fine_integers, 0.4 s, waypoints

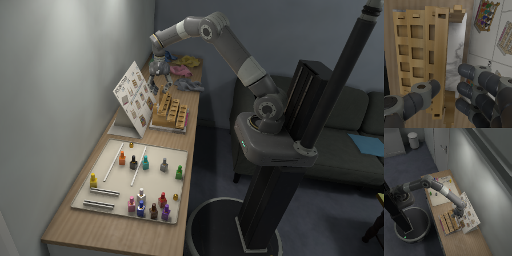R 500 -467 970, -9 2 -100, 98 -17 -9, 25, tips 0 -24 176, 30 23 178, 0 24 178, -30 24 178. Base. Camera 558 920 1687, -16 -81 -57, -99 10 13
49990,-46677,97037,-23471,-19778,816,2465,0,-2383,17573,3034,2302,17773,0,2412,17793,-3034,2387,17777,0,0,0

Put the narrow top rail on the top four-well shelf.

48784,-46778,94229,-22698,-19099,2203,3655,0,-3113,17593,3034,2838,17818,0,2806,17797,-3034,2817,17783,16,-1,1
